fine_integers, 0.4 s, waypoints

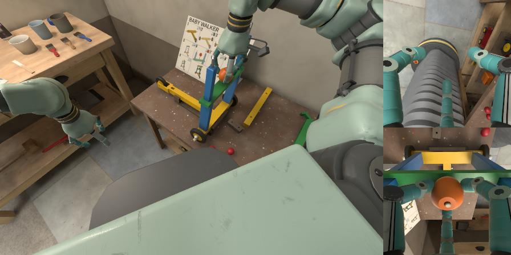R 441 -296 306, 0 0 -100, 0 100 0, 46, tips 0 -30 146, 27 15 146, -27 15 146. L 452 217 148, 0 0 -100, 94 -33 0, 70, tips 0 43 147, 37 -21 146, -36 -21 147. Base. Camera 89 -26 648, 48 -19 -86, -37 -93 0
44095,-29621,30636,-26,-31389,-51,4563,0,-3017,14575,2706,1549,14600,-2706,1530,14597,45206,21741,14828,25621,18094,-24,6963,0,4340,14700,3729,-2140,14639,-3646,-2096,14664,0,0,0

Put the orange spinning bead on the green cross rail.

44070,-29613,29622,-52,-31350,-113,3105,0,-2918,14575,2606,1543,14599,-2604,1528,14595,45271,21678,14846,25582,18116,-18,7022,0,4368,14700,3736,-2134,14634,-3579,-2191,14644,7,16,5
